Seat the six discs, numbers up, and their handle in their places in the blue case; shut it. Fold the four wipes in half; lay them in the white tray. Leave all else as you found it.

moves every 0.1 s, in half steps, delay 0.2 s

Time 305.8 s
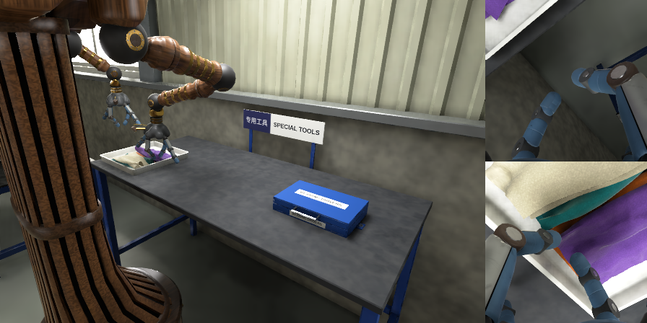C521 R390633617491599505552500586027t500476678i645500659m500523678r362500665e481529561 L323606679500600500452500413027t500523679i645500658m500477678r354500657e255469634

R496486491t500501500r495500496
R497486493e496490506
R498484492e498488505
R507476486r496500496e510486498
R518466481e522482490
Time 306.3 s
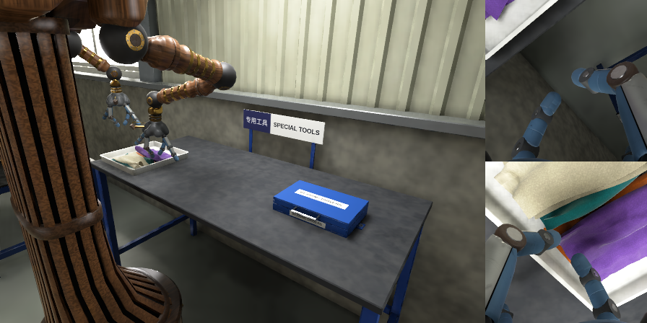C521 R389630615491599506552500586026t500477679i646500658m500523679r357500661e481527561 L323606679500600500452500413027t500523679i645500658m500477678r354500657e255469634

R524460480e525476488
R526460479r496500496
R534464469498494496500r497500497
R545466459498488495500
R551466457497486493500e537464476
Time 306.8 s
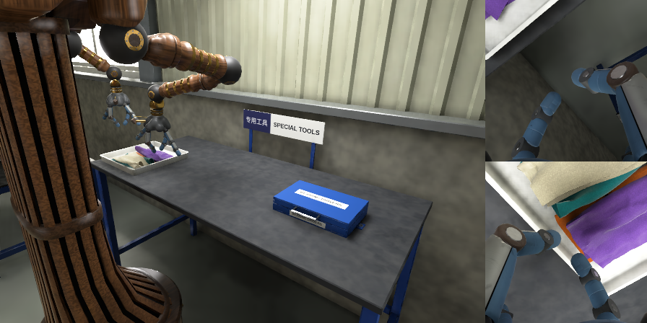C521 R393622612491599506552499586026t500477679i646500658m500523679r357500660e487522558 L323606678500600500452500413027t500523679i645500658m500477678r354500657e255469634

R552466456495486494500e536458477
R552468454495486494500r497500497e535460475
R552468454495486494500e532462474
R552468456497486493500e531462472
R549470458497488493500r497500497e528464474
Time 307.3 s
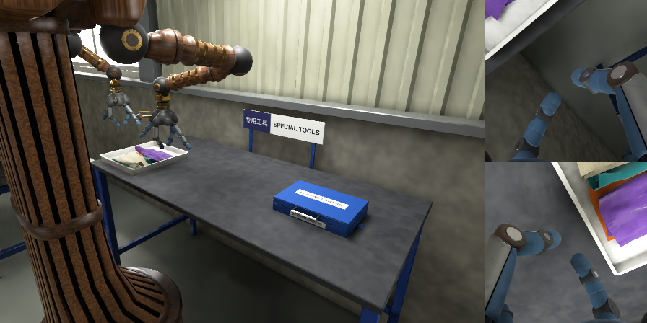C521 R406613601495600503542499591026t500477679i646500658m500523679r358500661e498512551 L323606678501600500452500413027t500523679i645500658m500477678r354500657e255469634

R531480472
Rr497500497
Rr497500497
Rr494500494
hold
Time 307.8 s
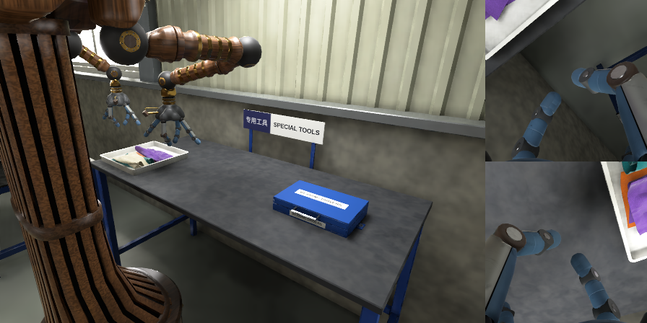C521 R417606592500600501533499594026t500477679i646500658m500523679r360500663e505504545 L323606678500600500452500413027t500523679i645500658m500477678r354500657e255469633

hold
R479508525500514500500t500496500m500503500
R457518555500530500500
R445522567500536500500t500497500e437532560
R446520569500536500500e437528555
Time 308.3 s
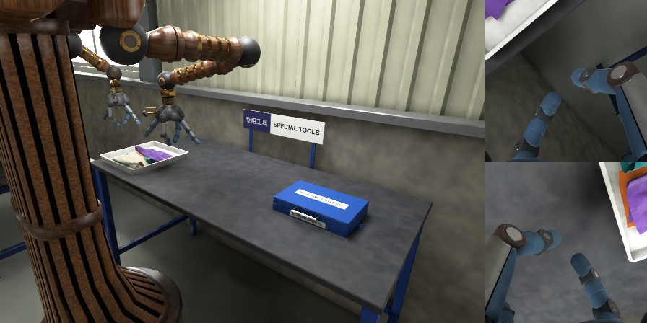C521 R415607595500600500537500593027t500477679i646500658m500523679r360500663e503506547 L323606678500600500452500413027t500523679i645500658m500477678r354500657e255469633

R448520568502538499500e437528551
R449520565503538501500e436530547
R449518565503536501500
R449518565503536501500
R449520565504536500500e430528539
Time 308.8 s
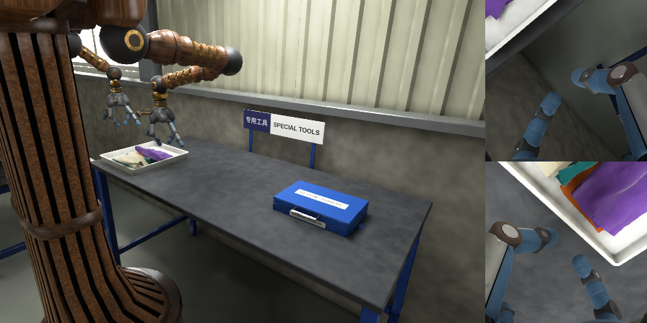C521 R401613614500600499567501575033t500474679i646500658m500526679r360500663e486514561 L323606679500600500452500413027t500523679i645500658m500477678r354500657e255469634

R448520568504536498500e423522539
R448520568502536499500e420522537
R450522563503534501500e424522531
R466528540504522500500
R482534517
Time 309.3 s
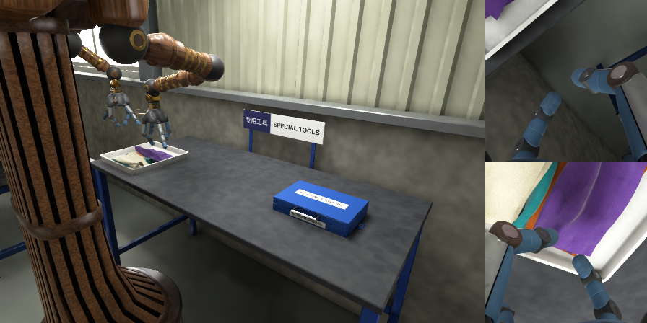C521 R387619632501600498588500548033t500474679i646500658m500526679r360500663e466521572 L323606679500600500452500413027t500523679i645500658m500477678r354500657e255469634

R490538507
R494538505
R495522502
R497506499
hold
